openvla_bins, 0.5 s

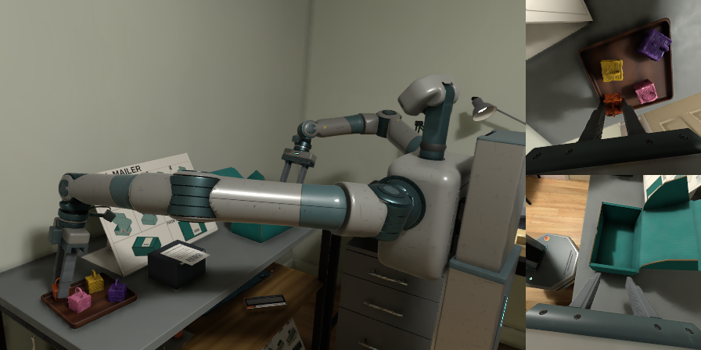R 99 66 1575, -31 95 -9, -79 -20 58, 59. L -500 281 996, -22 97 11, 65 23 -72, 35. Camera 1369, 5 -96 -27

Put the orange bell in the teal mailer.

128 128 128 128 128 128 117 129 101 121 128 128 128 59
